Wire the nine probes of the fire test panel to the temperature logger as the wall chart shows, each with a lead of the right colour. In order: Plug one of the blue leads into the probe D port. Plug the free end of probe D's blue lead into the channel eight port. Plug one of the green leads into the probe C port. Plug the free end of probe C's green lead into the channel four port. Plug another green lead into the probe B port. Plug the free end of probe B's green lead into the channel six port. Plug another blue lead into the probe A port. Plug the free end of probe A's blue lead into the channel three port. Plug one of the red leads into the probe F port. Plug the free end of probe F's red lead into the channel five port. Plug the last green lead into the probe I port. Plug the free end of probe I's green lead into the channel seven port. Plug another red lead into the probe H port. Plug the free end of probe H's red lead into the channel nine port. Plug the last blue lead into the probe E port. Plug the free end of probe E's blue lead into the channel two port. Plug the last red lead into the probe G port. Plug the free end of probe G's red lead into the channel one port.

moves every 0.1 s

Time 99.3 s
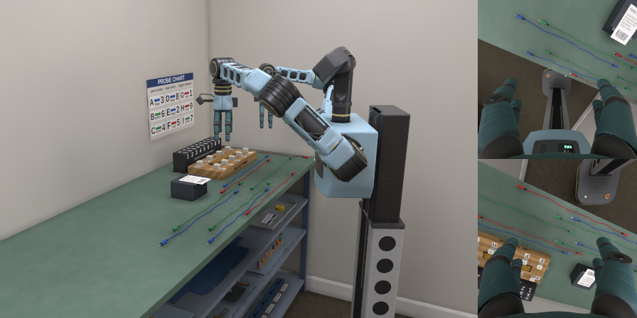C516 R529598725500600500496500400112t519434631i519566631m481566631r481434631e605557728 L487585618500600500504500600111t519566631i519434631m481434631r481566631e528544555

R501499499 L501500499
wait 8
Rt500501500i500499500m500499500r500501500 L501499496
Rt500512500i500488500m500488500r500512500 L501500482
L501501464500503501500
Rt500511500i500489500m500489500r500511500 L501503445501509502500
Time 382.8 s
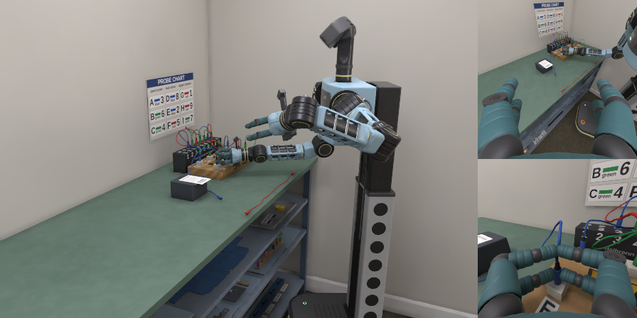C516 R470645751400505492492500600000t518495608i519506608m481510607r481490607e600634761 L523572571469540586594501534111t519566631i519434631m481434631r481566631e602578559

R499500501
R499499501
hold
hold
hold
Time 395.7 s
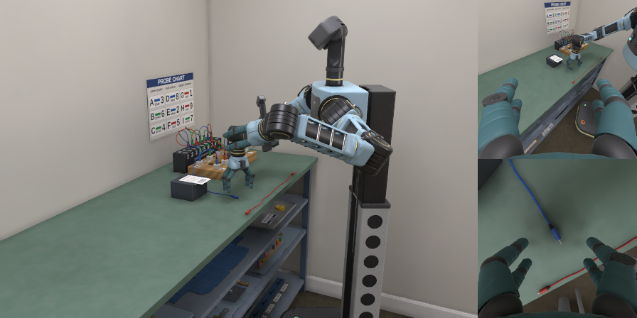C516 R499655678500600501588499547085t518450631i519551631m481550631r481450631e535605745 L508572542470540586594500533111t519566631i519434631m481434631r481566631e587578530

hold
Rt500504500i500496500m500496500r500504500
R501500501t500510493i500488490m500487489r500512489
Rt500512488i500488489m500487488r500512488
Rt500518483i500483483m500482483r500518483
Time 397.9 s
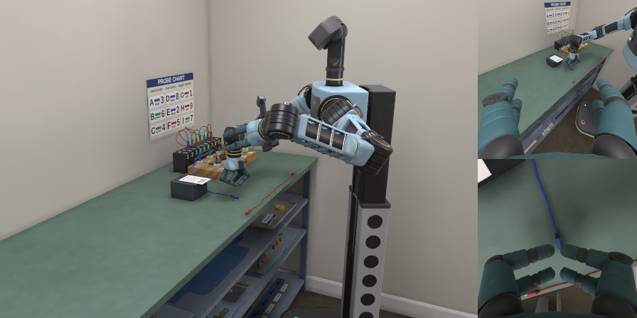C516 R495657681500600500572500570007t519489609i519512609m481511608r481489609e534603747 L508572542470540586594500533111t519566631i519434631m481434631r481566631e587578530

R488513512499474501500e493484507
R492520508499480500500e484468506
R495525506500489500500e482465504
R498526505e487477500
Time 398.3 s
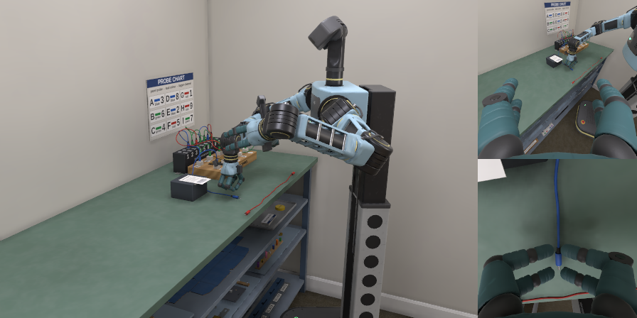C516 R492664684500600500554500584008t519488609i519512609m481512609r481488609e530595749 L508572542470540586594500533111t519566631i519434631m481434631r481566631e587578530

R500523503e494491498
R501518502e497499496
R501515501e498500496
R501513501e498501496
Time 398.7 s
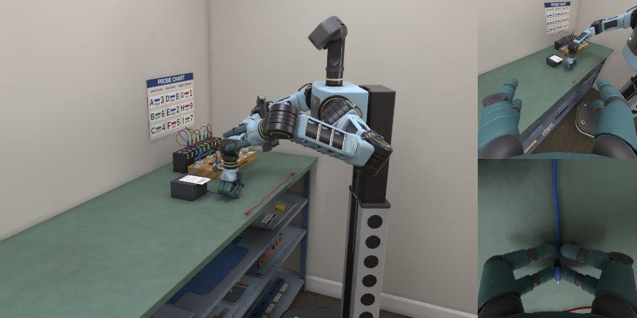C516 R491671684500600500554500584008t519488609i519512609m481512609r481488609e529593748 L508572542470540586594500533111t519566631i519434631m481434631r481566631e587578530

R501509501
R501505501
hold
hold
R501504501t500503501i500497501
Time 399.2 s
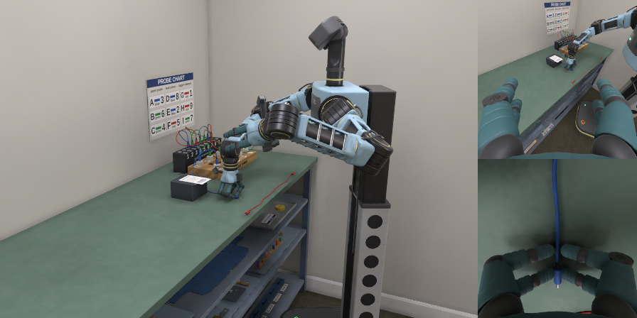C516 R491672684500600499554500584007t519489609i519512609m481512609r481488609e528593747 L508572542470540586594500533111t519566631i519434631m481434631r481566631e587578530

R501505501t500505500i500495500
hold
Rt500504501i500496501m500500501
Rt500504501i500496501
Rt500500501i500500501
R501504502t500504497i500494496m500493496r500507496
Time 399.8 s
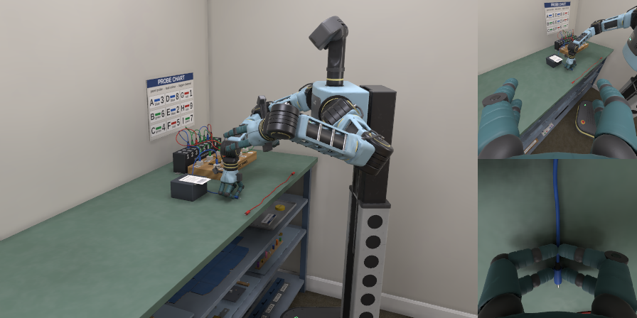C516 R491672684500600500554501584000t519494609i519508609m481513609r481488609e528593747 L508572542470540586594500533111t519566631i519434631m481434631r481566631e587578530

R501502502t500507493i500488490m500487491r500513491
R501496502t500510491i500484486m500484487r500517487
R501488501i500485487
R501479502t500509493i500486488r500515488
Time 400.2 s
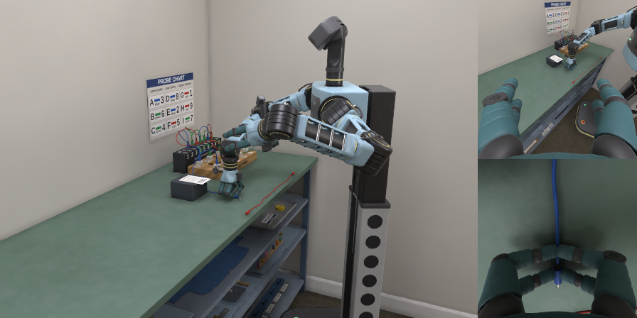C516 R491671684500600500554500584000t519495607i519506607m481511607r481490608e528593748 L508572542470541586594500533111t519566631i519434631m481434631r481566631e587578530

R500471504500500501500i500487489
R495461512502500503500
R489452521504501505500
R482446533507504510500
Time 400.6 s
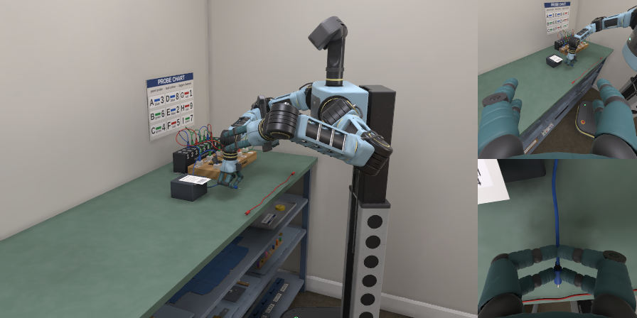C516 R490659687497600501555501584000t519495607i519506607m481511607r481490608e529588752 L508572542470540586594500533111t519566631i519434631m481434631r481566631e587578530

R479445542511508514500
R477446548515511518500
R476447552518513521500e507471517
R476449553520515522500
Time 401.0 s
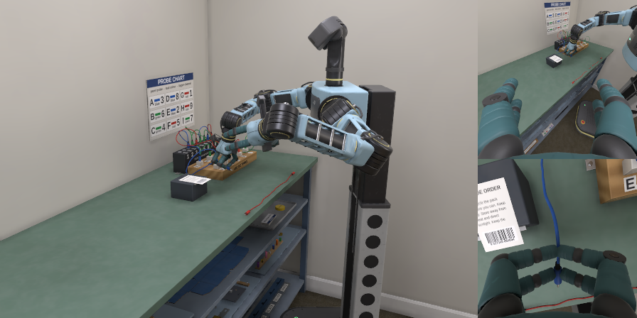C516 R481641702479596516563501578000t519495607i519506607m481511607r481490608e531579759 L508572542470540586594500533111t519566631i519434631m481434631r481566631e587578530

R476451555522516523500
R475453555524516522500
R474454556526516522500
R473455556528516521500e494474496
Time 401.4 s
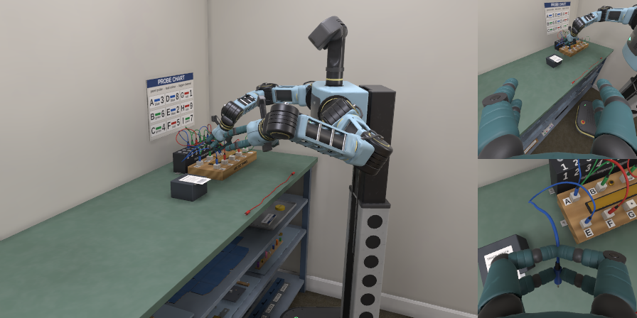C516 R472624721461581544576500565000t519495607i519506607m481511607r481490608e533572762 L508572542470540586594500533111t519566631i519434631m481434631r481566631e587578530

R472457557529515521500e492467491
R469459557529513520500e491463488
R467462559528511519500e492473488
R464465560527507517500
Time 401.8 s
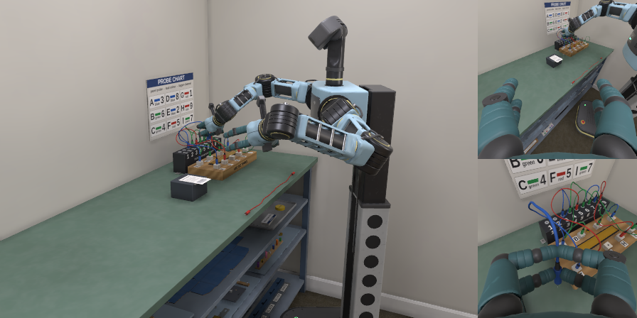C516 R461610740455552573585500552000t519495607i519506607m481511607r481490608e531561759 L508572542470540586594500533111t519566631i519434631m481434631r481566631e587578530

R462470562525503515500
R460477563522498513500
R458484564518494511500
R457495564515488509500
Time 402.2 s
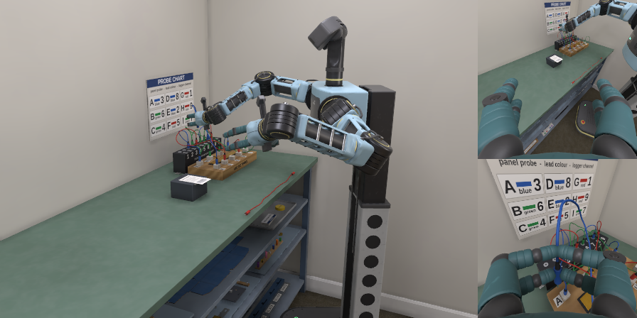C516 R447602761450525583586501552000t519495607i519506607m481511607r481490608e531560759 L508572542470541586594500533111t519566631i519434631m481434631r481566631e587578530

R458507562512484508500
R462526556510482507500
R468542548508483507500
R477553535506487505500
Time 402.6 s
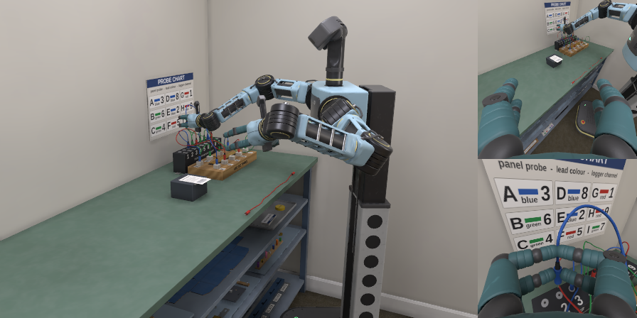C516 R433607780435510575576501565000t519495607i519506607m481511607r481490608e532565761 L508572542470540586594500533111t519566631i519434631m481434631r481566631e587578530

R486556522504492503500e491543487
R494547510
R499536505501498501500
R501526502
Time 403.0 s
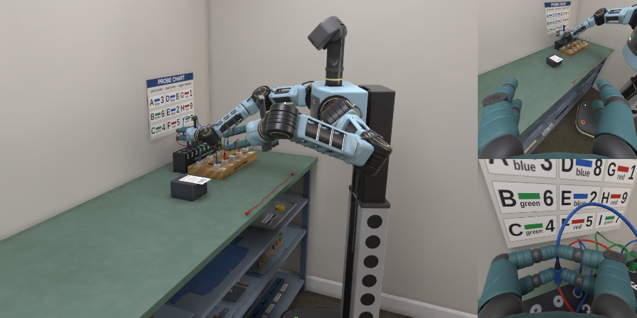C516 R429624785430506571571500570000t519495607i519506607m481511607r481490608e530577757 L508572542470541586594500533111t519566631i519434631m481434631r481566631e587578530

R501521501
R501514501
hold
R501502500
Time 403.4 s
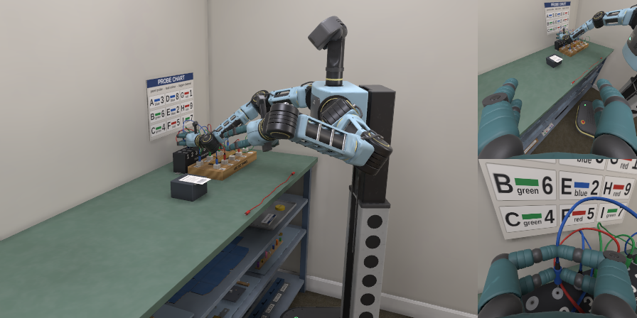C516 R428629786430505571571500570000t519495607i519506607m481511607r481490608e529581755 L508572542470541586594500533111t519566631i519434631m481434631r481566631e587578530

hold
hold
hold
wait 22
R501498501
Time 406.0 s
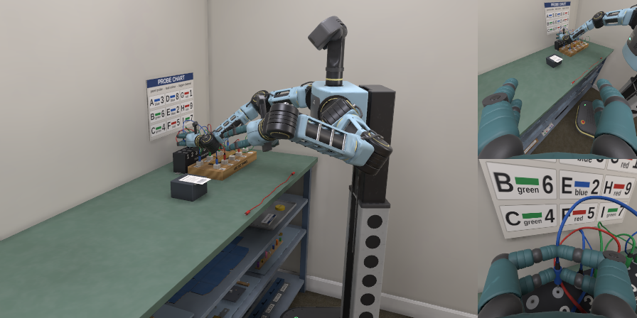C516 R428629785430505571571500570000t519495607i519506607m481511607r481490608e529581755 L508572542470540586594500533111t519566631i519434631m481434631r481566631e587578530

R501491501
R501481501
R501471501
R502466500
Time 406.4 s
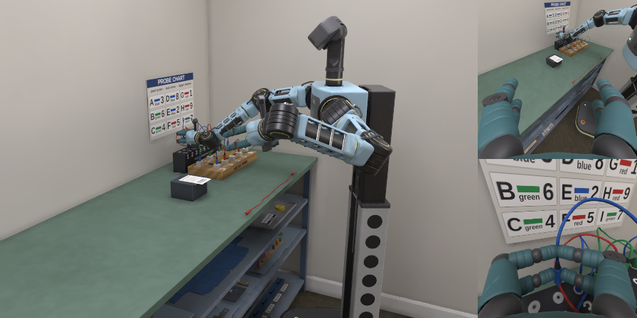C516 R428625785430505571571500570000t519495607i519506607m481511607r481490608e530578757 L508572542470540586594500533111t519566631i519434631m481434631r481566631e587578530

R502468496
R503474491
R502488486
R502501483500500501500
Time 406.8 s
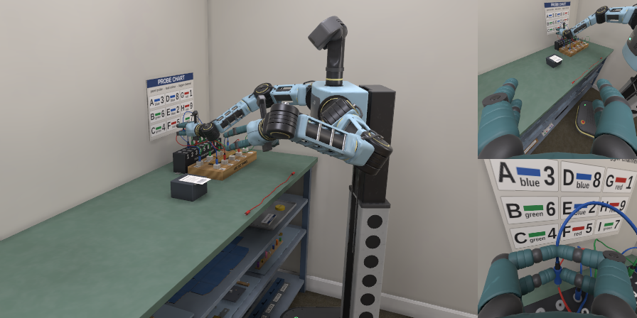C516 R429616783430506571571500570000t519495607i519506607m481511607r481490608e532573760 L508572542470540586594500533111t519566631i519434631m481434631r481566631e587578530

R502515487
R502524493
R502530499
R501532500
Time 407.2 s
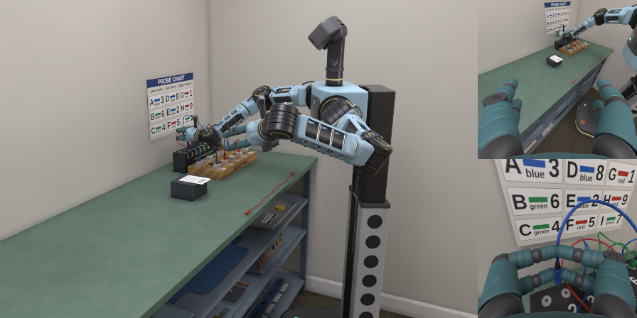C516 R429622779430505571571501570000t519495607i519506607m481511607r481490608e530577757 L508572542470541586594500533111t519566631i519434631m481434631r481566631e587578530

R501529502
R501524503
R501515505
R501508509
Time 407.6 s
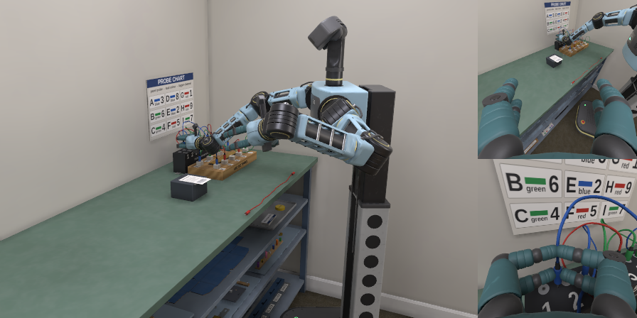C516 R429631780430505571571501570000t519495607i519506607m481511607r481490608e528583754 L508572542470541586594500533111t519566631i519434631m481434631r481566631e587578530

R501502511
R501500511
R501500511
R500499511
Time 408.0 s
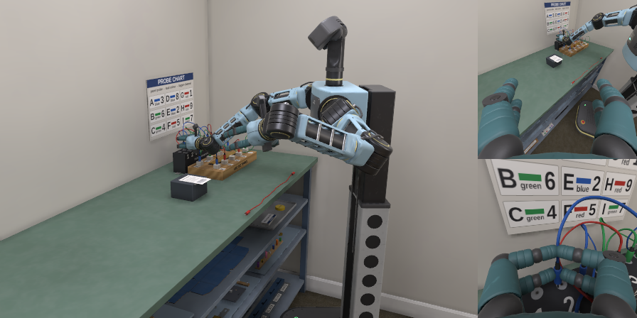C516 R429632783430505571571501570000t519495607i519506607m481511607r481490608e529583754 L508572542470540586594500533111t519566631i519434631m481434631r481566631e587578530

R500500508
hold
hold
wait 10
R502501501
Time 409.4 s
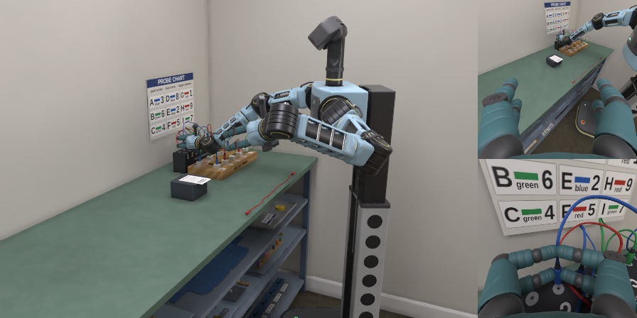C516 R428632785430505571571501570000t519495607i519506607m481511607r481490608e529584754 L508572542470540586594500533111t519566631i519434631m481434631r481566631e587578530

R502502501
R501504501
R501505501
R501506501
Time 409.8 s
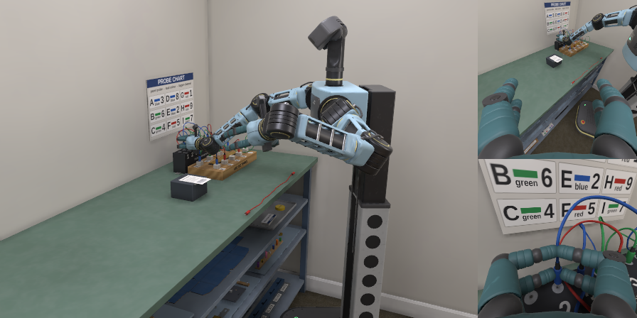C516 R428633785430505571571501570000t519495607i519506607m481511607r481490608e528584753 L508572542470540586594500533111t519566631i519434631m481434631r481566631e587578530

R501507501
R501508501
R501510501
R501510501
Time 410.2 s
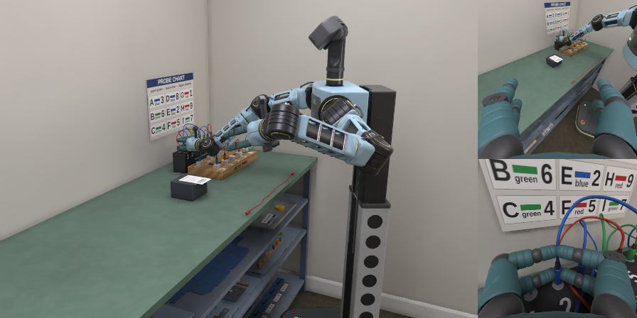C516 R428635785430505571571501570000t519495607i519506607m481511607r481490608e528586752 L508572542470540586594500533111t519566631i519434631m481434631r481566631e587578530

R501510501
R501512501500500499500
R501513501
hold
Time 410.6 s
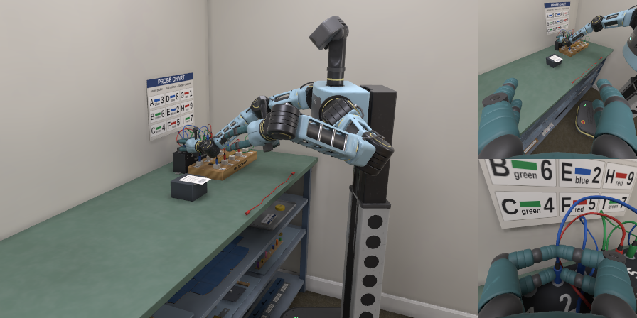C516 R429636785430505571571501570000t519495607i519505607m481511607r481490608e528588750 L509572542470540586594500533111t519566631i519434631m481434631r481566631e587578530

R501508501
R501506502
R501503502
R501501502
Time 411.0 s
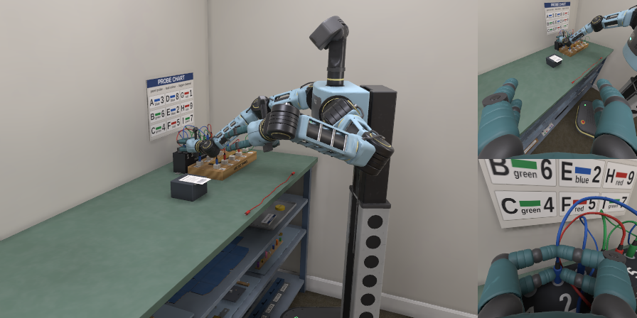C516 R429636785430506571571501570000t519495607i519505607m481510607r481490608e528587751 L509572542470540586594500533111t519566631i519434631m481434631r481566631e587578530

R501499502
R501497501
hold
hold
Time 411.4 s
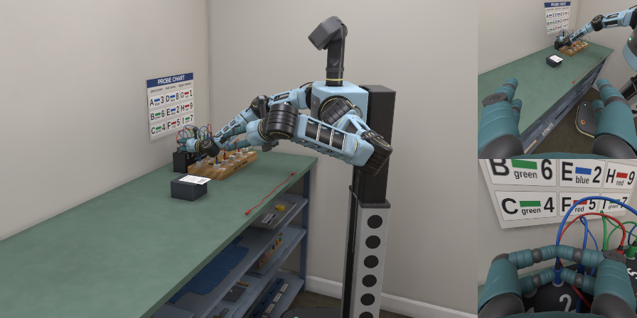C516 R428636785430506571571500570000t519495607i519505607m481511607r481490608e528586752 L508572542470541586594500533111t519566631i519434631m481434631r481566631e587578530

hold
Ri500487489
Rt500505495i500491492m500489491r500511491
Rt500496499i500501498m500498497r500502497
R501499501t500488502i500511502m500506501r500493501
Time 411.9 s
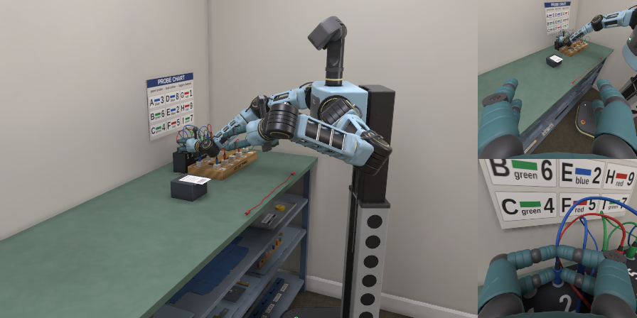C516 R428636785430505571571500570000t519493606i519506607m481511607r481489608e528586752 L508572542470541586594500533111t519566631i519434631m481434631r481566631e587578530

Rt500487502i500513502m500508501r500491501
Rt500487503i500513503m500508502r500491502
Ri500507501r500494501
Rt500498501i500502501m500502501r500498501
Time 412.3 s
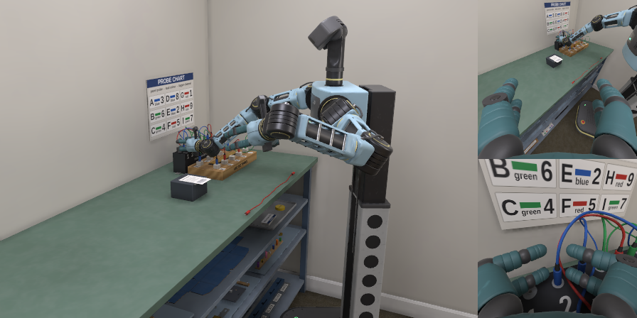C516 R428635785430505571571500570024t519479609i519519609m481519609r481480609e528586752 L508572542470540586594500533111t519566631i519434631m481434631r481566631e587578530

Rt500502500
R505498497r500501500
R510495493e501490507
R514491489
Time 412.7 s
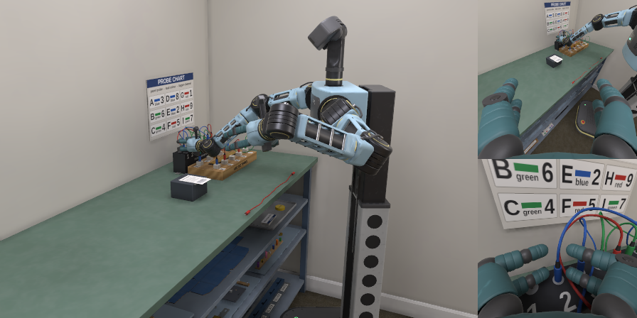C516 R430635784430505571571500570021t519481609i519518609m481519609r481481609e529585753 L508572542470540586594500533111t519566631i519434631m481434631r481566631e587578530

R516489486
R519485483
R521481481
R521473481
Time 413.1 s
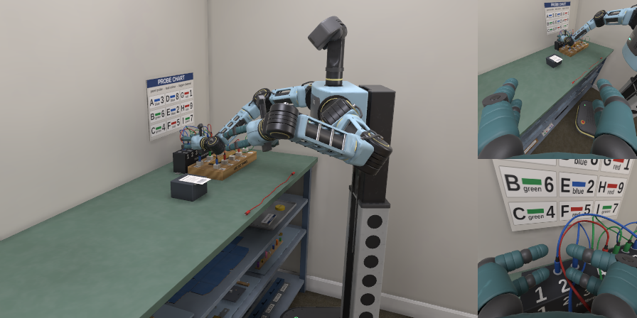C516 R436630778430506571571500570021t519482609i519518610m481519609r481481609e531579758 L508572542470540586594500533111t519566631i519434631m481434631r481566631e587578530

R518466483
R515455486
R513447489
R512440490
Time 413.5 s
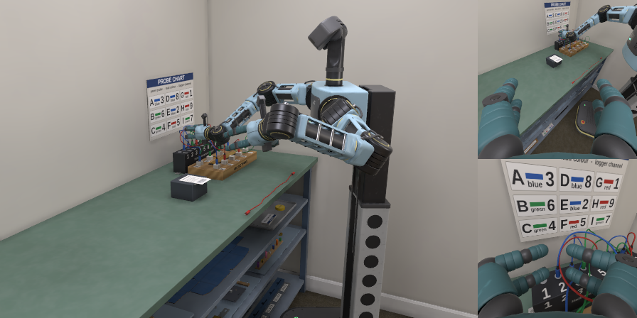C516 R441615773430506571571500570021t519482609i519518610m481519609r481481609e536572765 L508572542470540586594500533111t519566631i519434631m481434631r481566631e587578530

R512437490
R511441491
R510447492e513478509
R508460495e508484505
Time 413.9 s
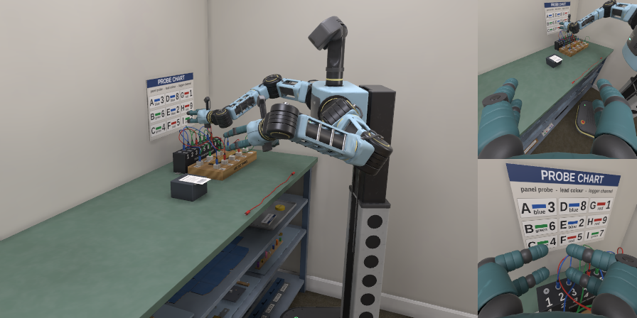C516 R445596769430506571571500571021t519482609i519518610m481519609r481481609e541564770 L508572542470540586594500533111t519566631i519434631m481434631r481566631e587578530

R505473497
R503485499
hold
hold
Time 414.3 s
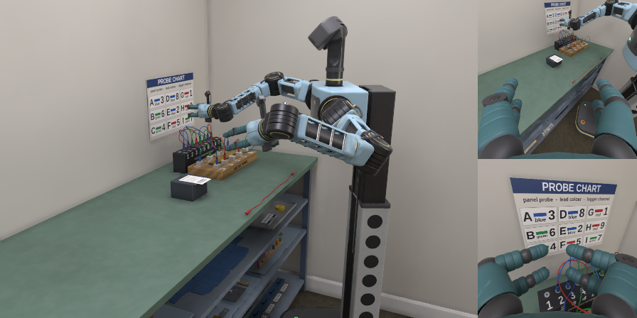C516 R445591769430506571571500570021t519482609i519518610m481519609r481481609e543561771 L508572542470540586594500533111t519566631i519434631m481434631r481566631e587578530

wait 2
R501500499
R499505491496499502500
R495514472490498504500
R492529446480498506500
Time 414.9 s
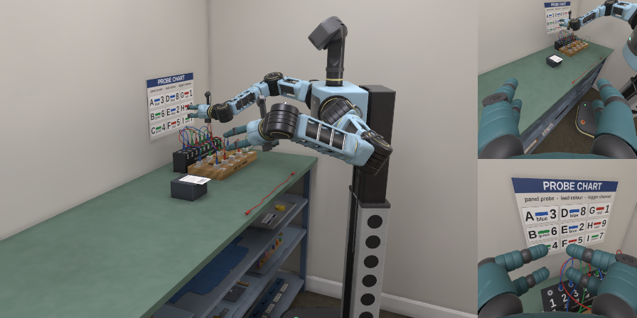C516 R445591767429506571571503571021t519482609i519518610m481519609r481481609e541562770 L508572542470541586594500533111t519566631i519434631m481434631r481566631e587578530

R492547416469498506500e462524467 Le499500500
R500566387457500505500e457537455
R516582361447503502500e458551444
R540591344439509497500e464563432
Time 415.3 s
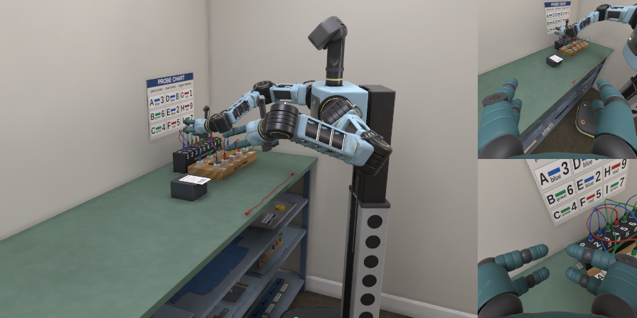C516 R444612731428532561569538561021t519482609i519518610m481519609r481481609e528572756 L508572542470541586594500533111t519566631i519434631m481434631r481566631e587578530

R567592334435517489500e476572424
R591582335434524480500e491575419
R608564345439530472500e506573419
R613541363447532467500e519564424
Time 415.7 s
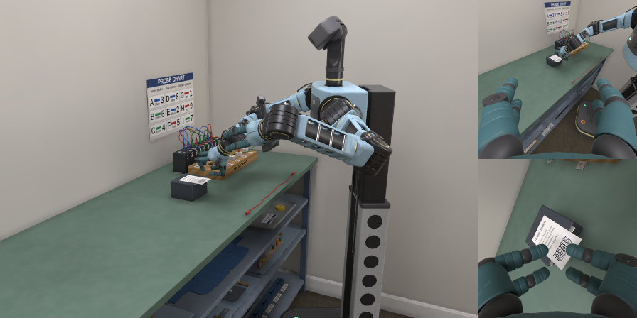C516 R471642676450580534586551506021t519482609i519518609m481519609r481481609e523596730 L508572542470541586594500533111t519566631i519434631m481434631r481566631e587578530

R607520387457531464500e526553433
R590504414468526467500e527540445
R567496442478519473500e523527460
R540495467487511482500
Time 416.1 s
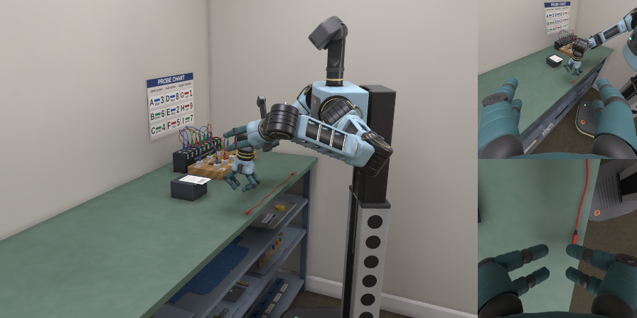C516 R504647642492600505592510462021t519482609i519518610m481519609r481481609e531612710 L508572542470540586594500533111t519566631i519434631m481434631r481566631e587578530

R519496486
hold
hold
hold
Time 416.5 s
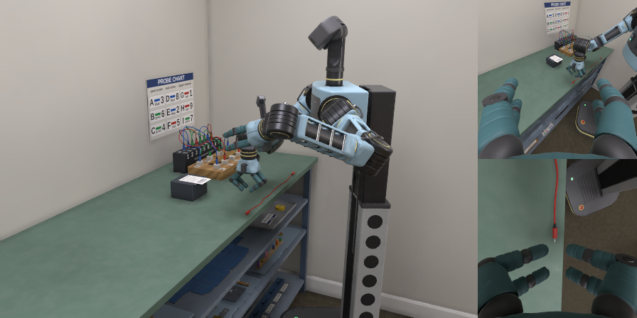C516 R509646638500600500591500458021t519482609i519518610m481519609r481481609e533613707 L508572542470541586594500533111t519566631i519434631m481434631r481566631e587578530

R502509504t500504500i500496500m500496500r500504500e499499506
R503519509500501500500t500505500i500495500m500495500r500505500e498500513
R504532514t500505500i500495500m500495500r500505500e502505519
R504540518t500502500i500498500
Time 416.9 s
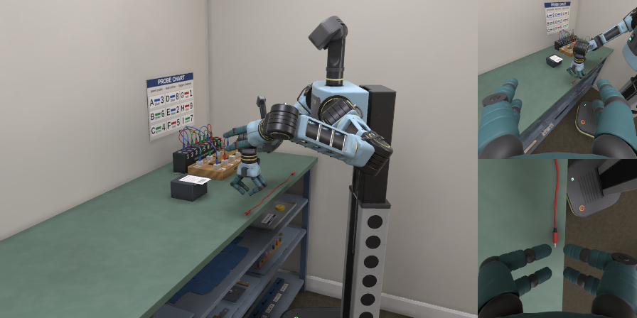C516 R509650639500600500591500458014t519485609i519515609m481516609r481484609e533614711 L508572542470540586594500533111t519566631i519434631m481434631r481566631e587578530

R505544518500501500500t500503498i500496497m500496497r500504497
R505543516t500501500i500499500m500499500r500501500
R504536511t500503499i500496498m500496498r500504498
R502527506t500504498i500494497m500494497r500506497
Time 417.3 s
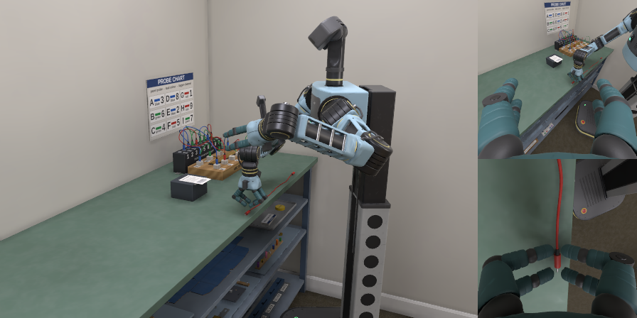C516 R510665645500600500590500457008t519488609i519512608m481513608r481488608e537618717 L508572542470540586594500533111t519566631i519434631m481434631r481566631e587578530

R501520503t500500501i500500501m500501501r500499501
R501516501t500499501m500501502r500499502
R501510501i500503502
Rm500501502r500499502
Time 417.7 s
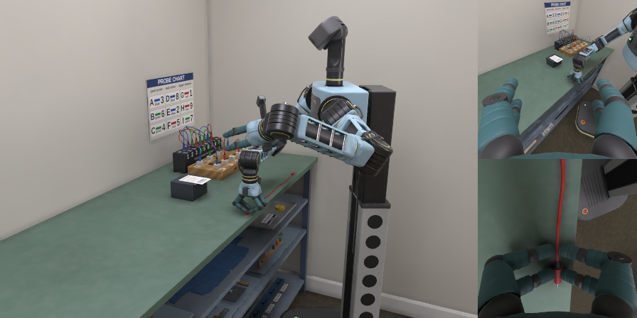C516 R510672645500600500590500457006t519489609i519511609m481511608r481489608e538619717 L508572542470540586594500533111t519566631i519434631m481434631r481566631e587578530

Rr500499501
hold
Rt500499501
Ri500501501m500500502
R501503501t500504501i500496501m500501501
R501504501
R501505501t500505500i500495500
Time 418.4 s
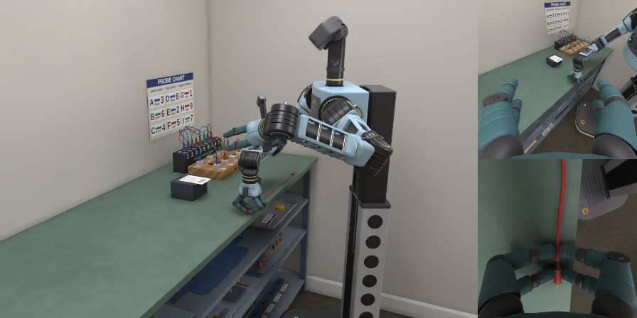C516 R510672645500600500590500457001t519492609i519509609m481512608r481488608e538619717 L508572542470540586594500533111t519566631i519434631m481434631r481566631e587578530

Rt500505501i500495501
hold
Rt500501499i500498499m500498499r500502499
R501505501t500505495i500491493m500490494r500510494
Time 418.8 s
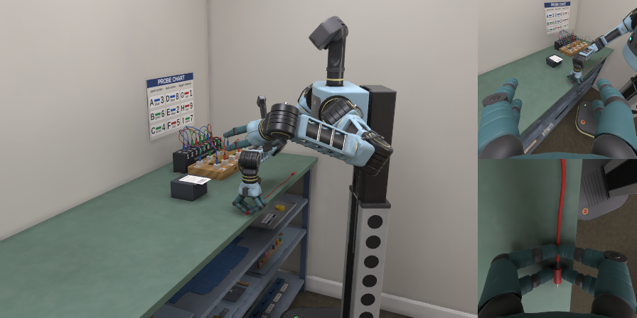C516 R511672645500600500590500457000t519494609i519508609m481512608r481488608e538619717 L508572542470540586594500533111t519566631i519434631m481434631r481566631e587578530

R501504501t500509492i500485488m500485489r500515489
R501499502t500510492i500484487m500484488r500516488
R501492502
R503484501
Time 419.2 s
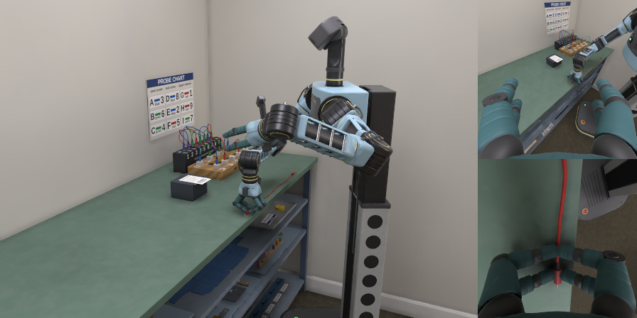C516 R510672646500600500590500457000t519494608i519506608m481510607r481490607e538619717 L508572542470540586594500533111t519566631i519434631m481434631r481566631e587578530

R506477500499500501500
R503474499497502504500
R494473496493504509500
R479470494489507515500
